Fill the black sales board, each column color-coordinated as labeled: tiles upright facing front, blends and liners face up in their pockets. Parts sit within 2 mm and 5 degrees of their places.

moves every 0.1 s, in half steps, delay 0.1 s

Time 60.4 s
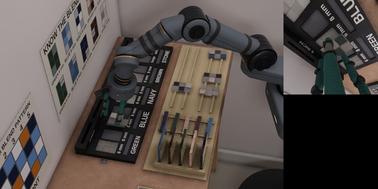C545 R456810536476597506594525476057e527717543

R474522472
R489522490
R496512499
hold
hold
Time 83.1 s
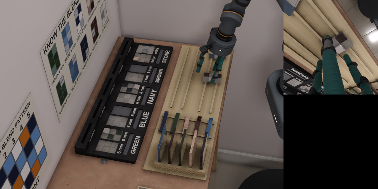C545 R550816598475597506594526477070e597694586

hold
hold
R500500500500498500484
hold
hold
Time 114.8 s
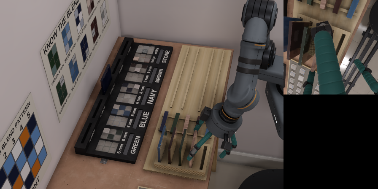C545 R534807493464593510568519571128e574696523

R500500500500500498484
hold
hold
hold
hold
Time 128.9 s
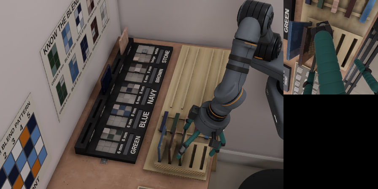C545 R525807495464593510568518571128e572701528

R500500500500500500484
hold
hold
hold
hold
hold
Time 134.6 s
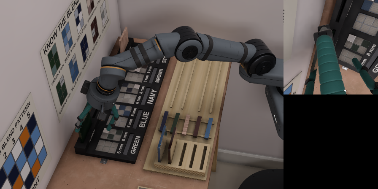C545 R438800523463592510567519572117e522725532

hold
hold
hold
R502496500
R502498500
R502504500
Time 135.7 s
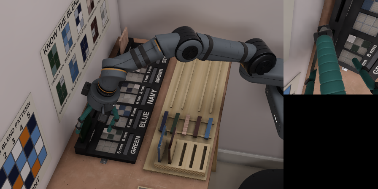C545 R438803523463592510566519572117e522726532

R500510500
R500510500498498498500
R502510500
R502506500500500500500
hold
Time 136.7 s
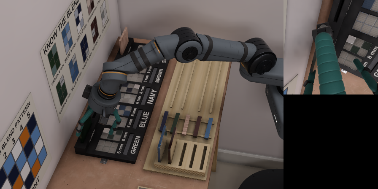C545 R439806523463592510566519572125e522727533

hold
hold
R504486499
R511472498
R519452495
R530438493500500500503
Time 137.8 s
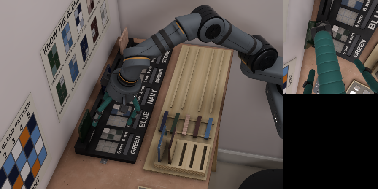C545 R459787517462592509566520572128e537709534

R605498464501502496500
R607498464
R607498464
R607496464
R605500464
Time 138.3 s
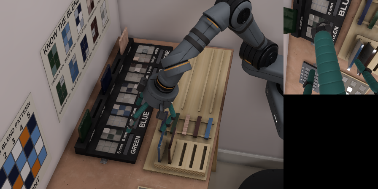C545 R488786507462592510566520572128e557697534

R603512466e547492499
R594526468e537500496
R574540477e522502487
R551548482e509506481
R532542487e503508484
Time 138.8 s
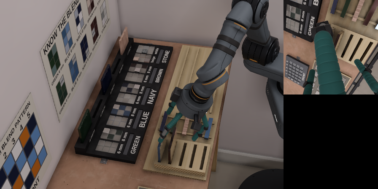C545 R512792499462592510567519572128e569695534

R519528493e500504490
R511514498498500498500
R504504499
hold
hold
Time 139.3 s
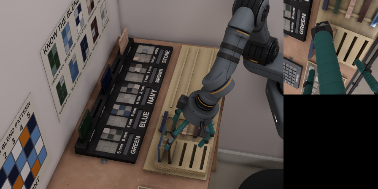C545 R516798498464593510567519572128e569696531

hold
R502512500
R502524500500502500500
R502530500
R502532500
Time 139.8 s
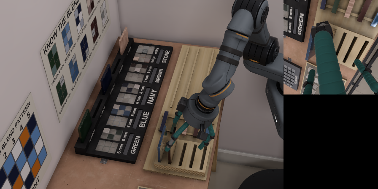C545 R516801498464593510568519571128e569697530

R502528502
R502522500
R500514500
R500508500
hold
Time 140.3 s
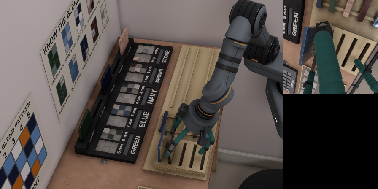C545 R516807498464593510568519571128e567699527

R500500500
R500500500500500500484
hold
hold
hold
hold
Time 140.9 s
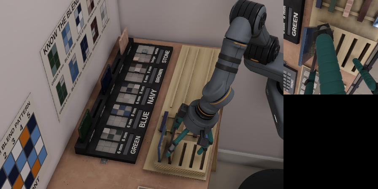C545 R516807498464593510568519571118e567700527

hold
R500500500500500500493
hold
hold
hold
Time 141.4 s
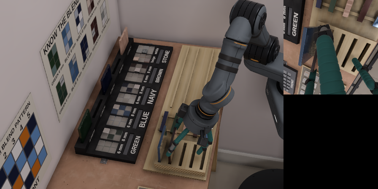C545 R516807498464593510568519571117e567699527

hold
R500488500
R500472502
R503454509
R507444521
R515458557
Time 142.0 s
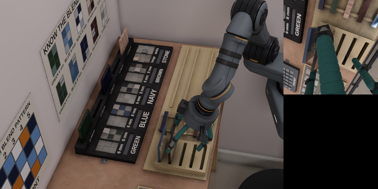C545 R516802498464593509568519571117e569697530

R523478587
R526492601
R526498603
R512500603
R496500601
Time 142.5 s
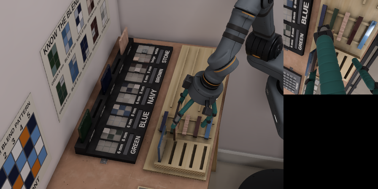C545 R522796521463592509568520571117e579690549

R478500600500500498500
R463498595
R451498591
R447496589
R447496591
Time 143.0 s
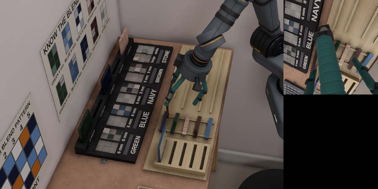C545 R515796548464593509568519571117e581689562

R447496591
R447498591
R445498590
R445496589502500500500
R447496591
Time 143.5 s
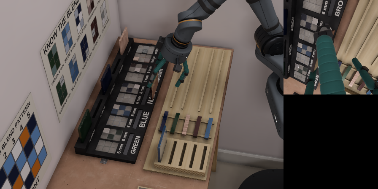C545 R500796573464593509568519571117e573692570

R447498591
R445498590
R445496589
R444498586
R435500579
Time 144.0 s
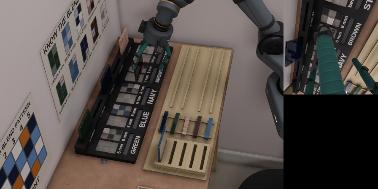C545 R485795598465593509568518571117e562699581

R426502567
R428502545
R437502526
R453500513
R469498505
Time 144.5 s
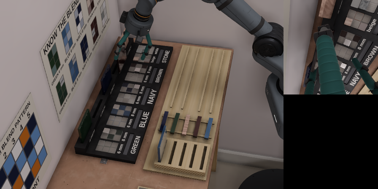C545 R467796614465593509568518571117e547711589

R486498502
R496498501
hold
R500498498
hold
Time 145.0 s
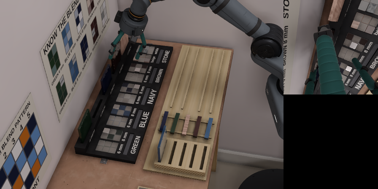C545 R463796615464593510567518572117e544714589

R498502500500500502500
R495506503
R495508503500498502500
R495508503
R498508500
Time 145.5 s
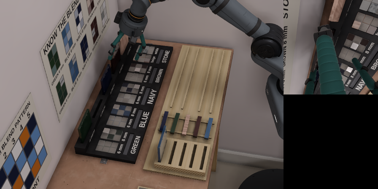C545 R462798615463593509567519572117e543715589

R500508500e503510505
R500510500e503510505
R502510500500500502500
R500514500
R500514500
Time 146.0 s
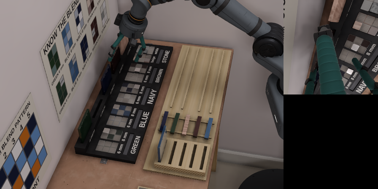C545 R462800615463592510567519572117e543716590

R500510500
R500508500
R500508500
R500510500
R500508500
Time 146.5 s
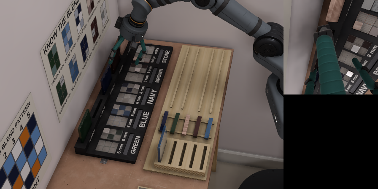C545 R462804615463592509567520572117e543718590

R500506500
R500504500
hold
hold
R500502500500500500510
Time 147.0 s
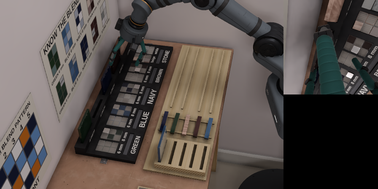C545 R462805615463592510567519572117e543718591

R500502500500500500508
hold
hold
hold
hold
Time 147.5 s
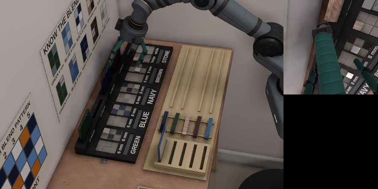C545 R462805615463592510567519572125e543718591

hold
hold
R504488499
R511474498
R519454495
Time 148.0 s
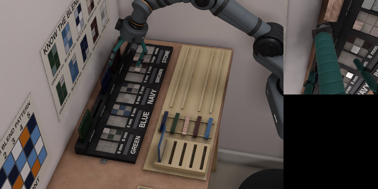C545 R462805615463592510567519572125e543718590

R524440488500500500503
R532436465
R538444439
R538464417
R535486404
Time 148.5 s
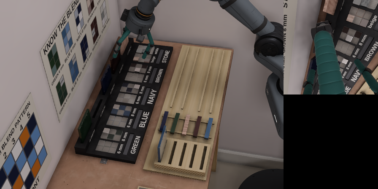C545 R470790607462592510566520572128e553706585

R532498400
R532498398
R532498398
R534498400
R532498400
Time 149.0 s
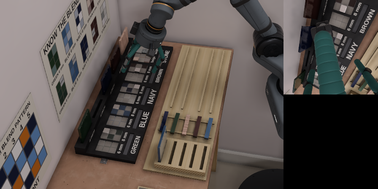C545 R479788583462592510567520572128e562697572

R532498400e518490460
R532498400
R534498400
R532496398498500498500
R532498400
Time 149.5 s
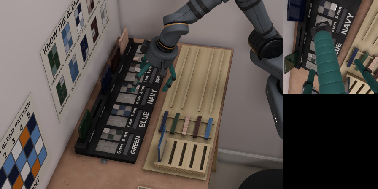C545 R489787553462592510567520572128e567693560

R532498402500500498500
R532498400
R532502400
R532508402
R531522406
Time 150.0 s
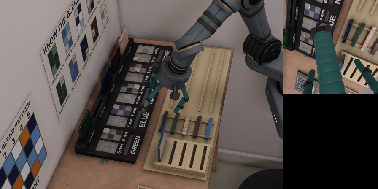C545 R498786525463592510567519571128e568692548

R528536413
R524542429
R517538446
R512528465
R508518477
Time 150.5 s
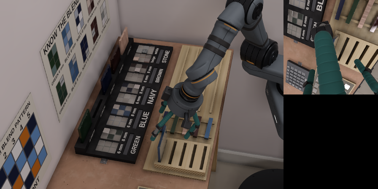C545 R505795504464593510568519571128e565695533

R504508488
hold
hold
hold
hold
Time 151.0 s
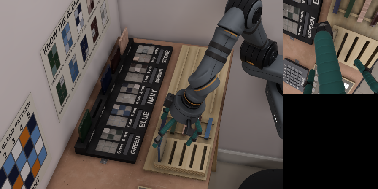C545 R506798500464593510567519572128e564696530

R504512501500502500500
R508524501
R508532499
R504532499e495516493
R502528498e495520495
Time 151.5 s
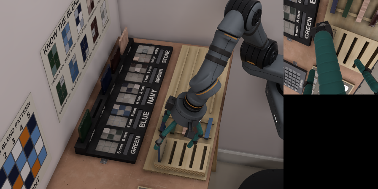C545 R507802501464593510568519571128e563697529

R502522500e495510493
R502514500e497502495
R500508498e498502498
Re500504502
R500502502
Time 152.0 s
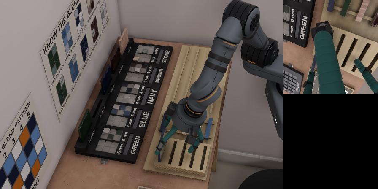C545 R507807500464593510568519571128e562700527

hold
R500500498500500500484
hold
hold
hold
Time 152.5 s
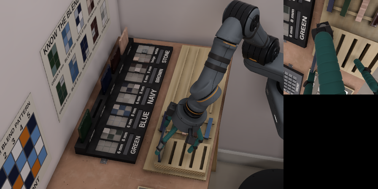C545 R507807500464593510568519571123e562701528

hold
hold
R498502500500500500493
hold
hold
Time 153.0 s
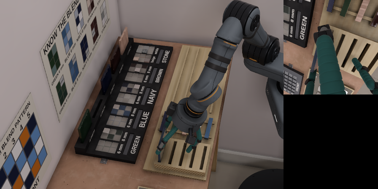C545 R507807500464593510568519571117e562701528

R500502500500500500504
hold
hold
R498488500
R498474502
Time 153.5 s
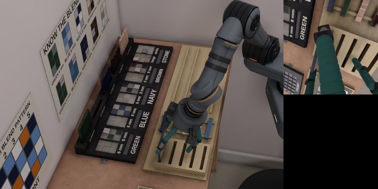C545 R508807500464593510568519571117e562701528

R493454507
R483444520
R459456544
R439478565
R429492578
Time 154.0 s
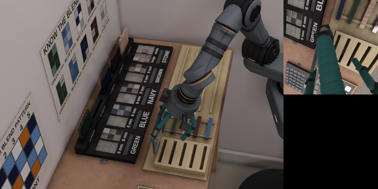C545 R501796507464593510568518571117e563696534

R429498580
R429498578500500502500
R431498576
R429496578
R429496580
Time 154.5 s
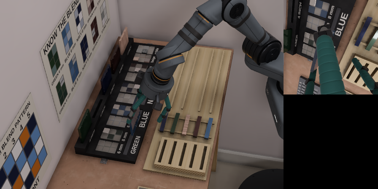C545 R481796529465593510568518571117e555699544

R429498578
R428498574502498502500
R421500566
R418502558
R425502541
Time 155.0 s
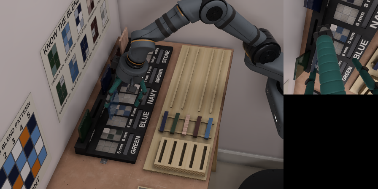C545 R461796549465593509567518572117e542705552

R435500524
R453500513
R470500507
R488498502
hold
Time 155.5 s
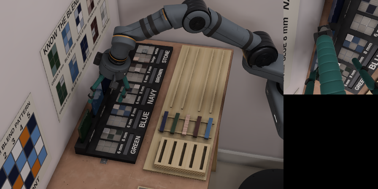C545 R447797554464593510567518572117e531714553

R500498498
hold
R500500500
R498504500500500502500
R498506498499500506500
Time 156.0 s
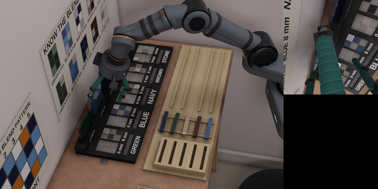C545 R447797554464593510567519572117e531714553

R499508496
R498508498
R498510500
R498508500
R500508500
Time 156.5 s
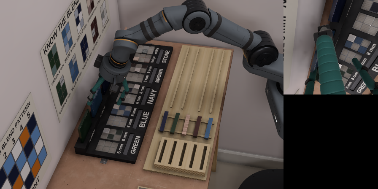C545 R446800554462592510567520572117e531715553

R502508500
R502512498
R500510500
R500510500
R502510498
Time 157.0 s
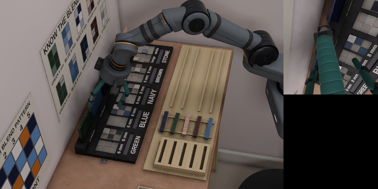C545 R446803554462592510567520572117e530716553

R502510498
R500508500
R500508500500498500500
R500506498
R502502498
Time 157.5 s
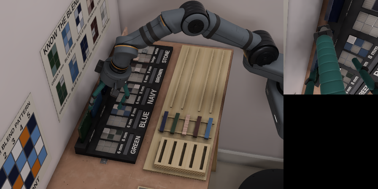C545 R446806554461592510566520572117e530717554

hold
hold
R500500500500500498510
R500500500500500500508
hold
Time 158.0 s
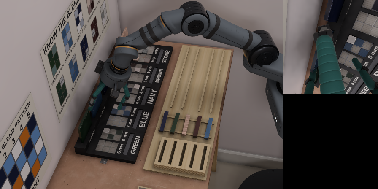C545 R446806554461592510567520572117e530717553

R502500500
hold
hold
R504488499
R511474498
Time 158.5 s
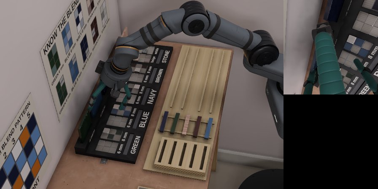C545 R447806554461592510566520572125e530717553

R519458495498504500500
R529448495496510497503
R540452490492520497500
R551466486490530498500
R555488486488534498500e536476500
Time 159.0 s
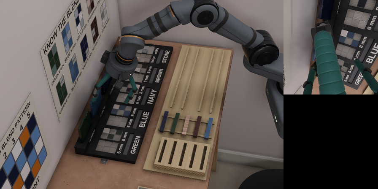C545 R454794552463592510574523563128e536709553

R553508486488534498500
R551518488488532498500
R547520487488532496500
R547522487488532496500
R544522489488532498500
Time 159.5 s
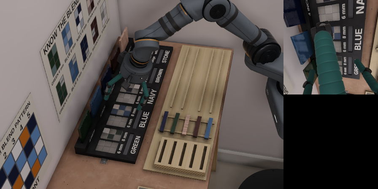C545 R467796548467594511589528537128e545704553

R544520489488534498500
R547520487486534498500
R547522487486532498500
R549522487488532496500
R551524486488532496500
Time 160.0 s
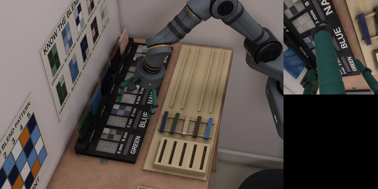C545 R481803545471595509596529500128e550701553

R553526484488530498500
R551528488490526498500
R542528490492520499500
R528526492
R515522494498502498500
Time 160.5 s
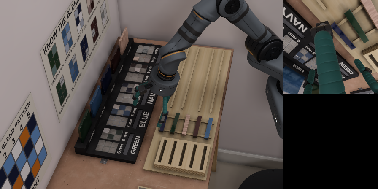C545 R494810541474596507593527474128e554700552

R507514497
hold
R500500502500500500500
hold
R500500500
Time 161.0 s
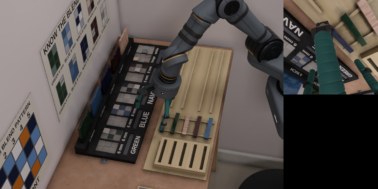C545 R495812541475597507593526474128e553701551

R500502500
R500512500500498500500
R500522500500496500500
R498524500
R500524502
R500518502
